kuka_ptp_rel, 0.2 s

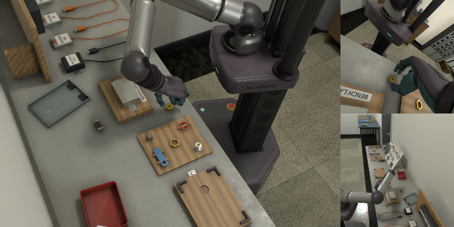R joints 13 72 89 91 -37 102 -109, 351 234 38, 0 0 -100, -98 -18 0, 34, tips 15 22 124, 24 71 125, 6 71 125, -10 40 66, -22 39 60. Torso joints 591. Base. Camera 526 983 1013, -14 -58 -80, -99 16 6

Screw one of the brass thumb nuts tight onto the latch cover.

PTP_REL {A1 -0.23, A2 0.84, A3 -1.10, A4 0.24, A5 -0.95, A6 -1.02, A7 -0.49}
GRIP(23.2)
SET_thumb({thumb_x -0.2, thumb_y 9.8, thumb_z 0.3})
SET_index({index_x 0.0, index_y -5.9, index_z -0.7})
SET_middle({middle_x 0.0, middle_y -10.4, middle_z -0.7})
